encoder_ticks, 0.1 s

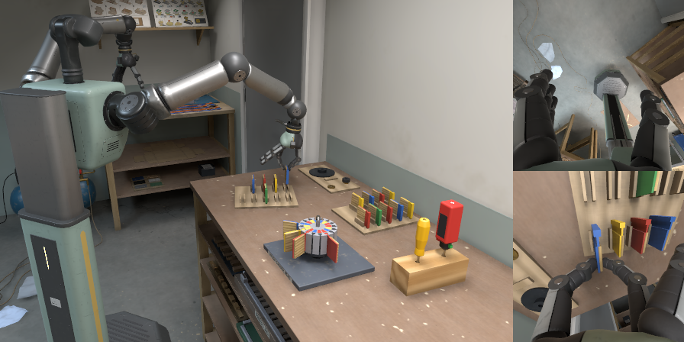R joints -49 133 2 69 -45 51 -7, 515 -598 104, -6 13 -99, -43 89 14, 3, tips 0 -9 145, 23 104 128, 0 11 146, -23 104 128. L joints 141 12 -144 65 -84 60 -149, 606 238 375, 0 0 -100, 0 -100 0, 126, tips 0 76 145, 23 -74 147, 0 -74 147, -23 -74 147. Torso joints 731. Base. Camera -987 -1121 678, 86 38 -35, 40 -92 -1
1491,3567,2073,2831,1533,2634,1965,3,0,-9,145,23,104,128,0,11,146,-23,104,128,3653,2185,409,2787,1094,2728,352,126,0,76,145,23,-74,147,0,-74,147,-23,-74,147,731,0,0,2048

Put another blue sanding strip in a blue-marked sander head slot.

1568,3576,2041,2844,1482,2664,1977,0,0,3,139,23,103,128,0,-4,140,-23,103,128,3653,2185,410,2788,1094,2727,353,126,0,76,145,23,-74,147,0,-74,147,-23,-74,147,731,0,0,2048
